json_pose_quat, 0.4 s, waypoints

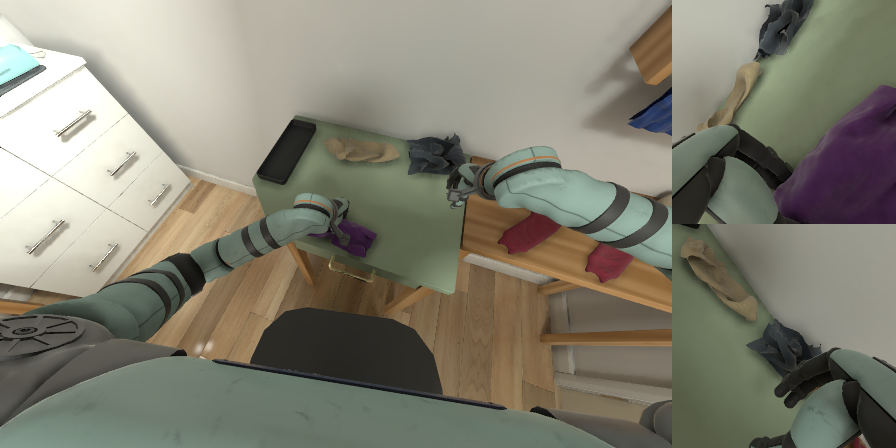R 470 -211 902, 0 0 -100, 100 0 0, 40, tips 13 13 105, 18 66 105, 3 66 106. L 442 49 773, 1 0 -100, -94 35 -1, 32, tips 13 -3 104, 17 -48 106, 4 -48 105. Base. Camera 137 9 1333, 46 8 -88, 13 -99 -2
{"right": {"position": [0.470, -0.211, 0.902], "rotation": [0.000, -0.708, -0.707, -0.001], "gripper": 0.040, "thumb": [0.013, 0.013, 0.105], "index": [0.018, 0.066, 0.105], "middle": [0.003, 0.066, 0.106]}, "left": {"position": [0.442, 0.049, 0.773], "rotation": [0.003, -0.572, 0.820, -0.003], "gripper": 0.032, "thumb": [0.013, -0.003, 0.104], "index": [0.017, -0.048, 0.106], "middle": [0.004, -0.048, 0.105]}, "base": [0.000, 0.000, 0.000]}

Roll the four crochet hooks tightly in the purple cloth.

{"right": {"position": [0.470, -0.212, 0.902], "middle": [0.003, 0.066, 0.105]}, "left": {"position": [0.443, 0.048, 0.777], "rotation": [0.003, -0.572, 0.820, -0.004], "gripper": 0.016, "thumb": [0.013, -0.018, 0.104], "index": [0.017, -0.040, 0.103], "middle": [0.004, -0.044, 0.104]}}
